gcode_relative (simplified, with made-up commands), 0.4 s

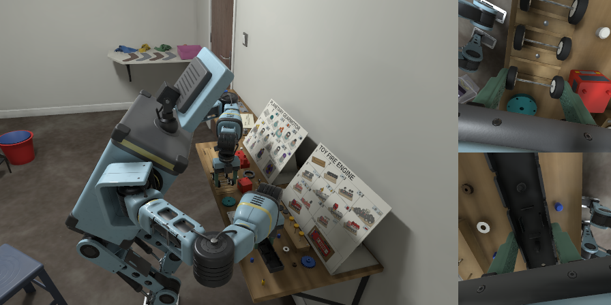R 476 -222 60, 1 1 -100, -95 -31 -1, 47. L 344 138 50, 0 0 -100, 96 27 0, 71. Base. Camera 328 -974 871, 2 86 -51, 100 0 4

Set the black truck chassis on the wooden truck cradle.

T1 G91 G1 X0.0 Y-0.2 Z47.9 A0.0 B0.0 C0.0 S38.4
T2 G91 G1 X-0.5 Y-0.4 Z36.1 A0.0 B0.0 C0.0 S62.0
